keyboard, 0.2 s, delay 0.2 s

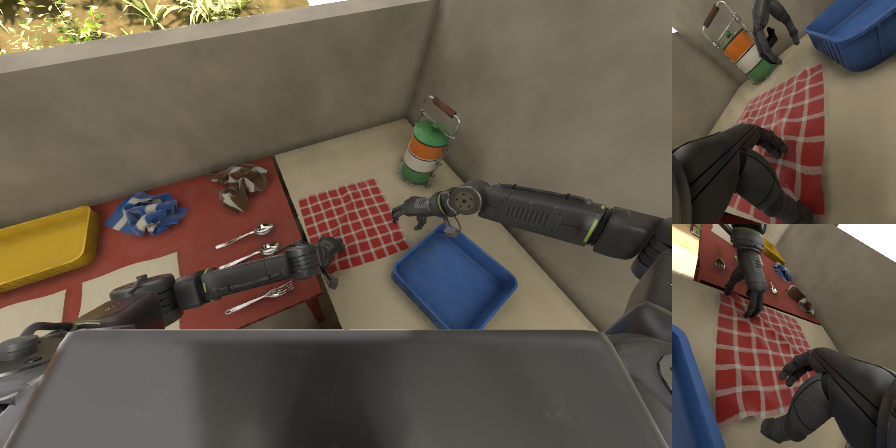R 210 580 335, 0 100 0, -90 0 44, 48, tips 12 9 104, 20 70 105, 5 70 105, -8 34 56, -18 33 50. L -10 640 249, 0 100 1, -55 1 -84, 66, tips 12 2 105, 20 -76 105, 5 -76 105, -8 -34 56, -18 -33 50. Base. Head 0 60. Camera 1452, 0 87 50, 100 0 0

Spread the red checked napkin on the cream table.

R> x1 L> s1 x36 thumb 0 -22 -1 index -1 9 0 middle 0 9 -1 ring 0 0 -1 little 1 0 -2
